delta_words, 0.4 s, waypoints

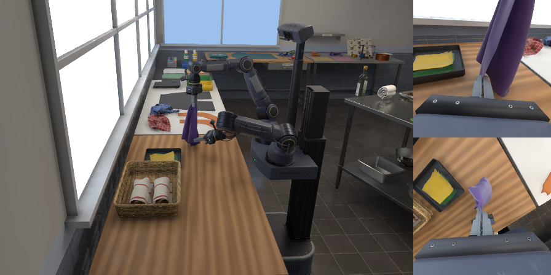R -61 614 1952, 0 100 0, 49 0 87, 2. L -46 829 1917, -89 37 27, 29 0 96, 2. Base. Camera 905, 1 39 92, 100 -2 0

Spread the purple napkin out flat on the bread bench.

R up 3 near 5 cw 2 open 2 L right 13 up 9 near 4 tipnear 1 ccw 1 tipright 3 close 2
